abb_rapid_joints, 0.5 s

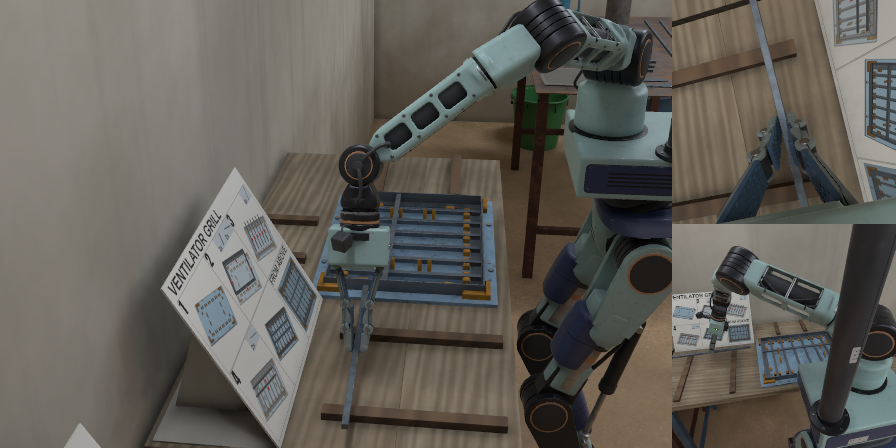R joints -65 68 -40 76 -106 -52 87, 471 502 55, -1 36 -93, 100 2 0, 10. Torso joints 405. Base. Camera 334 1696 860, 12 -89 -45, -99 -13 -2
MoveAbsJ [-65.4,67.6,-40.2,75.8,-105.8,-51.8,87.0], vmax, fine, tool0;
g_MoveTo 9.5;
Set_torso [405.4];
Set_base [0.0,0.0,0.0];

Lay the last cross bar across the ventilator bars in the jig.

MoveAbsJ [-64.9,56.0,-41.4,99.0,-101.8,-49.8,68.6], vmax, fine, tool0;
g_MoveTo 0.0;
Set_base [0.1,-0.1,0.0];
